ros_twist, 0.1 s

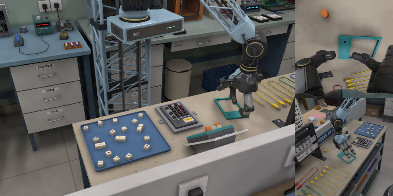R 722 104 44, -5 2 -100, -93 37 6, 44, tips 0 -35 158, 30 125 157, 0 33 160, -30 124 157. Camera 1317 -691 686, -71 44 -55, 52 86 1

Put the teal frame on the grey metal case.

twist: {linear: {x: 0.000, y: 0.000, z: -0.016}, angular: {x: 0.00, y: 0.00, z: 0.00}}
gripper: {position: 0.044}
thumb: {thumb_x: 0.000, thumb_y: 0.000, thumb_z: 0.000}
index: {index_x: 0.000, index_y: 0.000, index_z: 0.000}
middle: {middle_x: 0.000, middle_y: 0.000, middle_z: 0.000}
ring: {ring_x: 0.000, ring_y: 0.000, ring_z: 0.000}
